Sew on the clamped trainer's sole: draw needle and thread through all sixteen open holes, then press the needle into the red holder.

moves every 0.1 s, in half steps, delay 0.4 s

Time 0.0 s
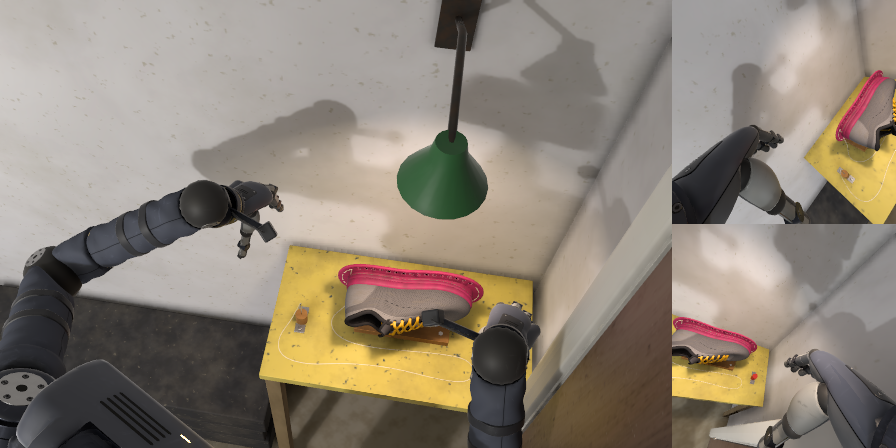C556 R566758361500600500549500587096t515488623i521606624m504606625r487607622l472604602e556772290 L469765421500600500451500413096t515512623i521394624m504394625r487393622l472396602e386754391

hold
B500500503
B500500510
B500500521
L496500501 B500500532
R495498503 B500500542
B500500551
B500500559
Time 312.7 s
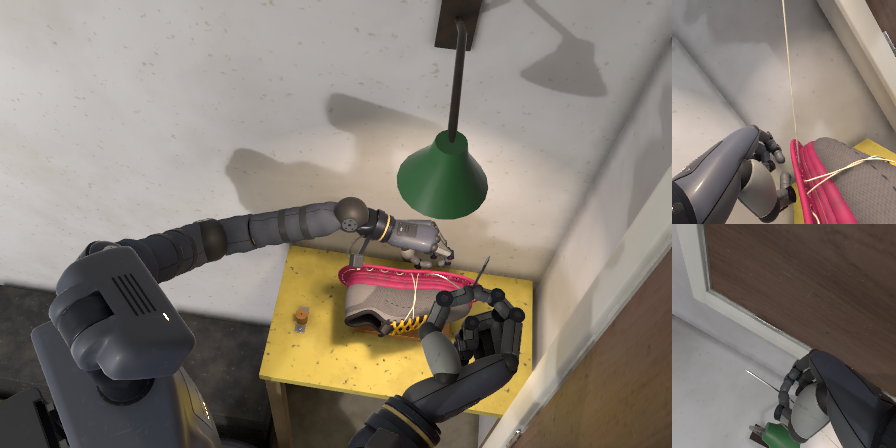C556 R536647329506481598600499494000t518539606i519551608m507545563r490543556l478541551e537730267 L559817432552584485417554514005t517467606i518439608m506457575r490460566l479461560e437810443

R496474485508502499500
R495474486507500498500
R497476488507500498500
R497480488506500499500
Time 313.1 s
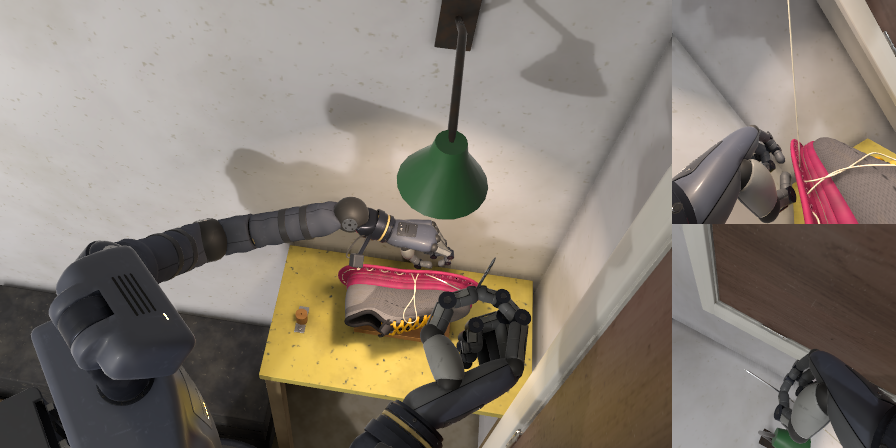C556 R535641325506476597600499493000t518539606i519551608m507545563r490543556l478541551e536727268 L559817432552584485417554514005t517467606i518439608m506457575r490460566l479461560e437810443

R499488492504500501500
hold
hold
R500500500
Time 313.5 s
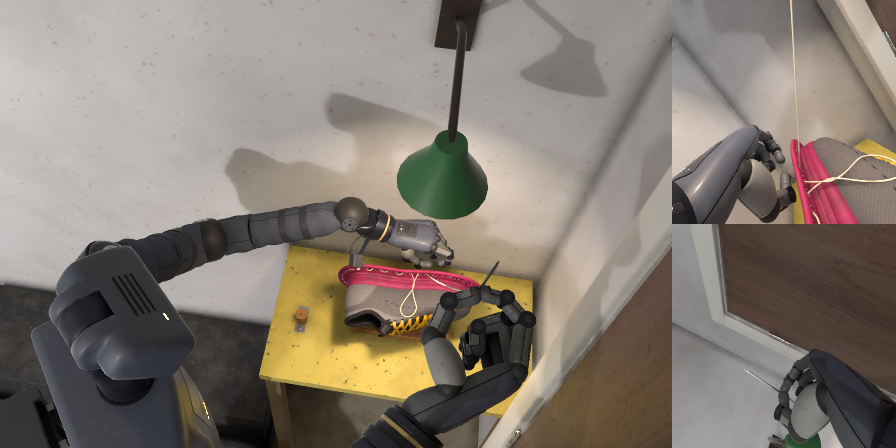C556 R535636323506471595600498493000t518539606i519551608m507545563r490543556l478541551e536725268 L558817432552584485417554514005t517467606i518439608m506457575r490460566l479461560e437810443

hold
hold
hold
hold
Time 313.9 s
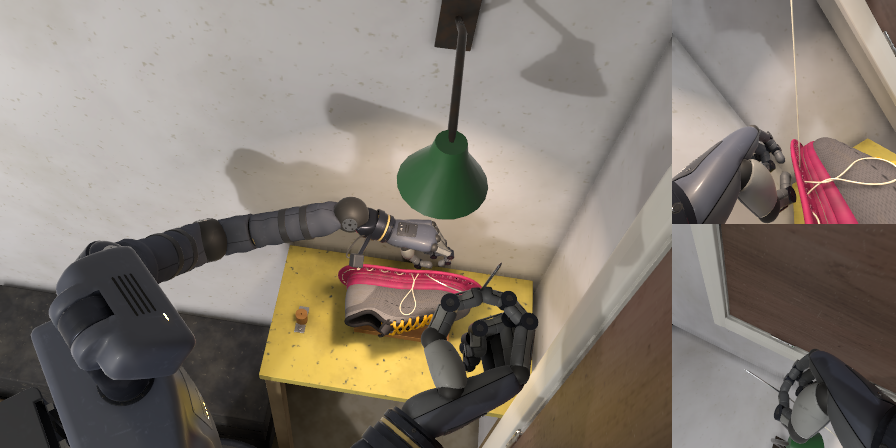C556 R535635322506470595600498493000t518539606i519551608m507545563r490543556l478541551e536725268 L558817432552584485417554514005t517467606i518439608m506457575r490460566l479461560e437810443

hold
hold
hold
hold
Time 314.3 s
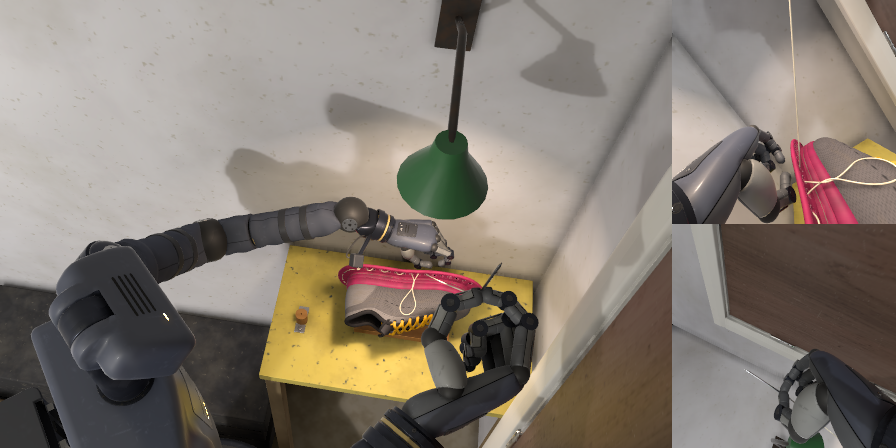C556 R535635322506470595600498493000t518539606i519551608m507545563r490543556l478541551e536725268 L558817432552584485417554514005t517467606i518439608m506457575r490460566l479461560e437810443

hold
hold
hold
hold
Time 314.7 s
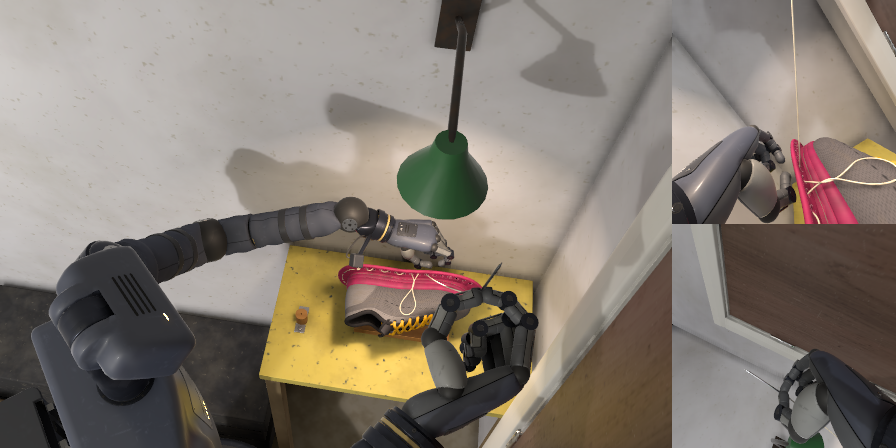C556 R535635322506470595600498493000t518539606i519551608m507545563r490543556l478541551e536725268 L558817432552584485417554514005t517467606i518439608m506457575r490460566l479461560e437810443

hold
Rt502514490
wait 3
R499484492504500498500
R496468482510500497500
R494460475511500498500
R493456472512500497500
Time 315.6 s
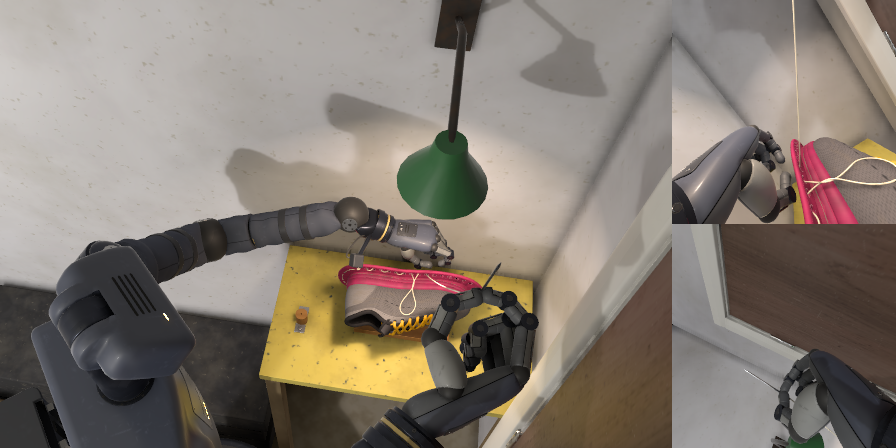C556 R535635322506470595600498493000t518539606i519551608m507545563r490543556l478541551e536725268 L558817432552584485417554514005t517467606i518439608m506457575r490460566l479461560e437810443

R495454474514500498500
R495454474514500498500
R495454474514500498500
R495454474514500498500
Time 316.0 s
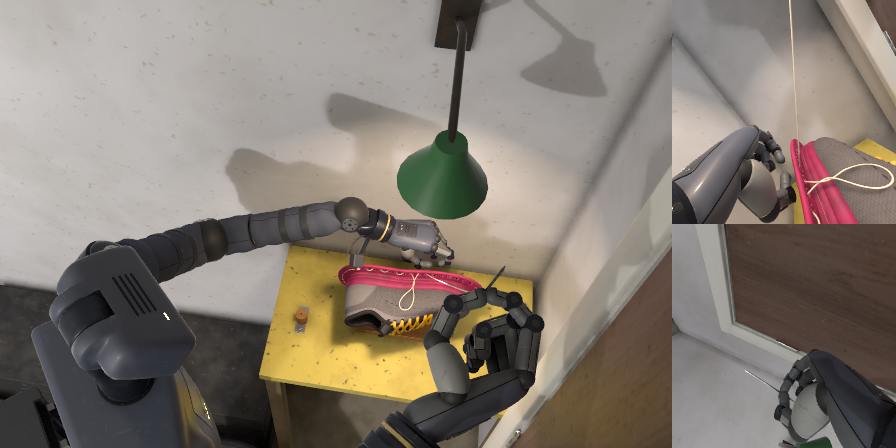C556 R534628318506464593600498493000t518539606i519551608m507545563r490543556l478541551e534721269 L559817432552584485417554514005t517467606i518439608m506457575r490460566l479461560e437810443

R494452475514500498500
R494454475514500498500e487478500
R495460476512500497500
R496468479510500497500
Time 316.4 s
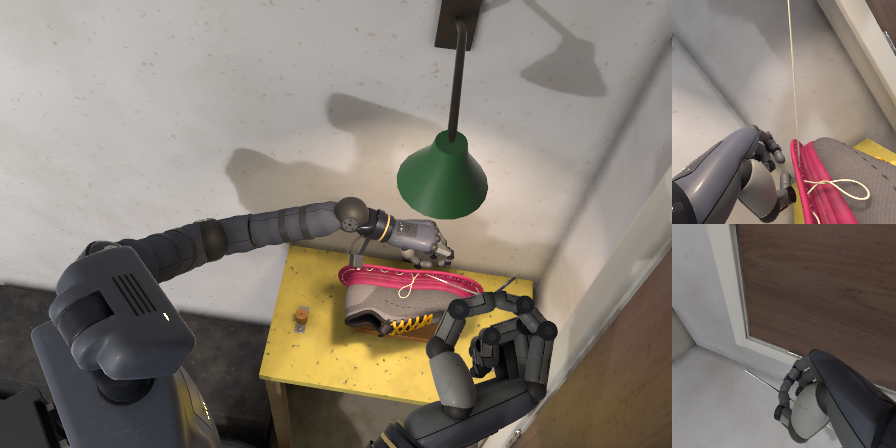C556 R533618312505455589600497493000t518539606i519551608m507545563r490543556l478541551e532716271 L559817432552584485417554514005t517467606i518439608m506457575r490460566l479461560e437810443

R498482489506500499500
hold
hold
hold
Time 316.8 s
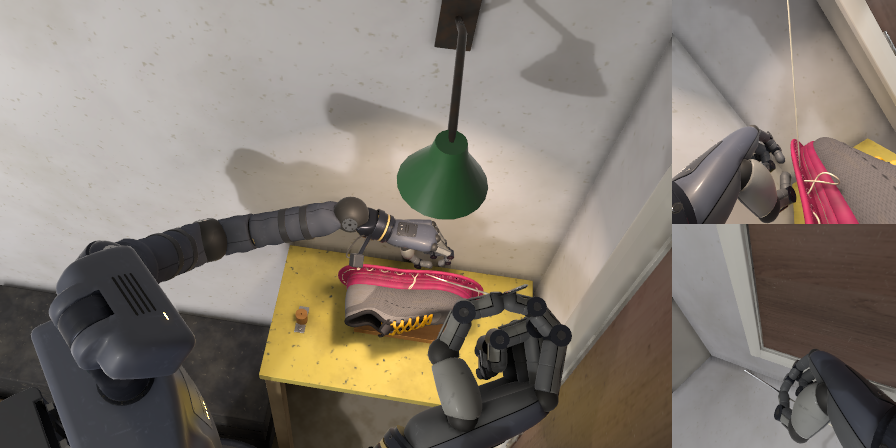C556 R532608307504446584600495493000t518539606i519551608m507545563r490543556l478541551e530712271 L558817432553584485417554514005t517467606i518439608m506457575r490460566l479461560e437810443

hold
hold
hold
hold
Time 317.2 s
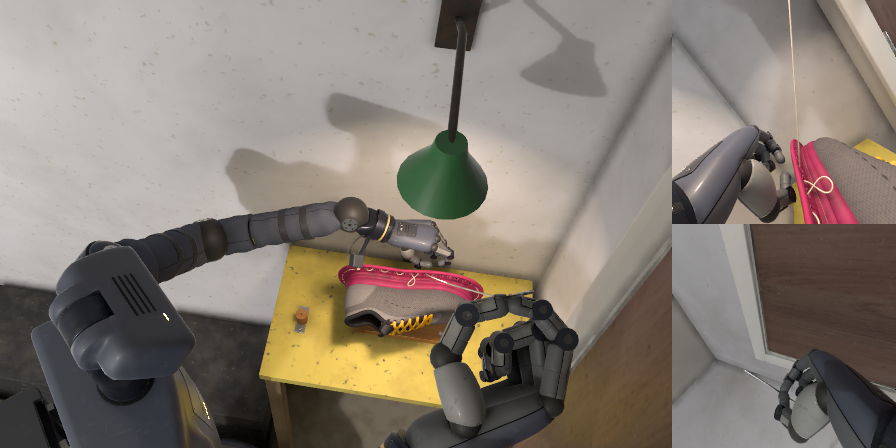C556 R532607306504445583600495492000t518539606i519551608m507545563r490543556l478541551e529711271 L558817432552584485417554514005t517467606i518439608m506457575r490460566l479461560e437810443

hold
hold
hold
hold
R498486493504500498500
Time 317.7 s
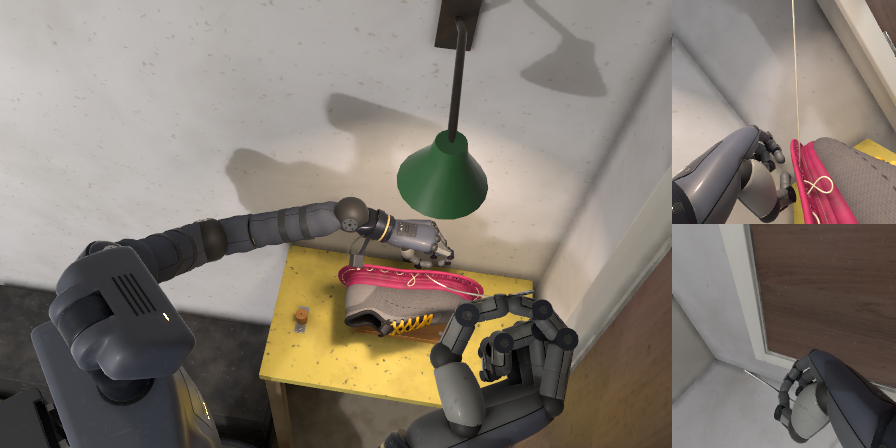C556 R532607306504445583600496492000t518539606i519551608m507545563r490543556l478541551e529712271 L558817432552584485417554514005t517467606i518439608m506457575r490460566l479461560e437810443

R496472485508500499500
R494462478514500498500
R494456475515500496500
R495460476514500498500
R496470482511500498500
R497484490
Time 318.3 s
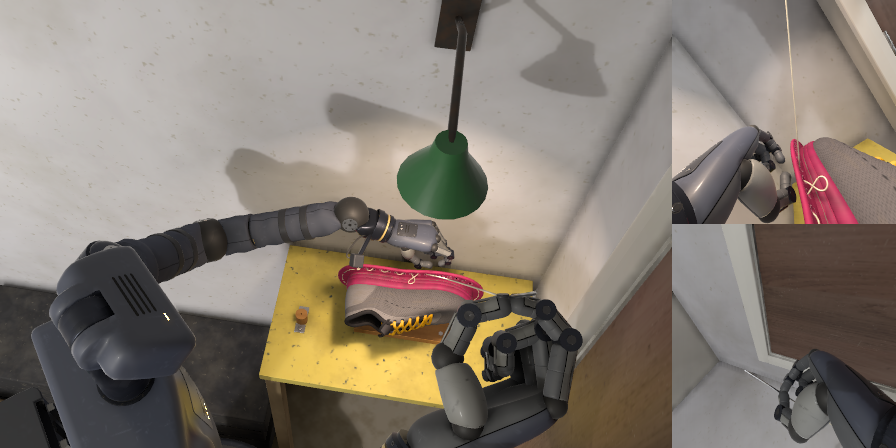C556 R532603304504442581600495492000t518539606i519551608m507545563r490543556l478541551e528709272 L559817432552584485417554514005t517467606i518439608m506457575r490460566l479461560e437810443

hold
R500500500
hold
hold
